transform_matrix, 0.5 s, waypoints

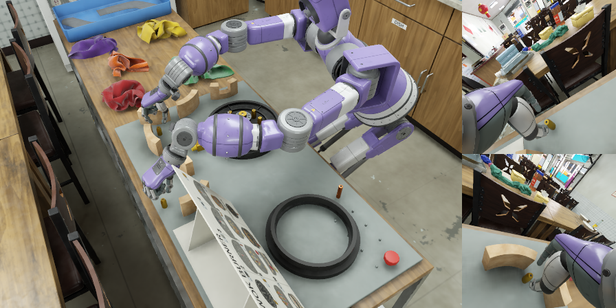R 737 -4 79, 0 0 -100, 96 -28 0, 18, tips 15 23 125, 16 70 125, 6 43 74, -10 40 66. L 758 322 79, 0 0 -100, -95 -32 0, 18, tips 15 -24 124, 16 -70 125, 6 -44 74, -10 -41 66. Base. Camera 679 1052 967, -13 -68 -73, -97 23 -4
right matrix: 0.283 0.959 0.001 0.737 0.959 -0.283 -0.001 -0.004 -0.001 0.002 -1.000 0.079; gripper: 0.018; thumb: 0.015 0.023 0.125; index: 0.016 0.070 0.125; middle: 0.006 0.043 0.074; ring: -0.010 0.040 0.066
left matrix: 0.316 -0.949 -0.003 0.758 -0.949 -0.316 0.004 0.322 -0.004 0.002 -1.000 0.079; gripper: 0.018; thumb: 0.015 -0.024 0.124; index: 0.016 -0.070 0.125; middle: 0.006 -0.044 0.074; ring: -0.010 -0.041 0.066
base: 0.000 0.000 0.000

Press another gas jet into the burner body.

right gripper: 0.019; thumb: 0.015 0.024 0.125; index: 0.015 0.069 0.125; middle: 0.006 0.044 0.074
left matrix: 0.316 -0.949 0.001 0.757 -0.949 -0.316 0.002 0.324 -0.002 -0.002 -1.000 0.052; thumb: 0.015 -0.026 0.124; index: 0.015 -0.070 0.125; ring: -0.010 -0.041 0.065
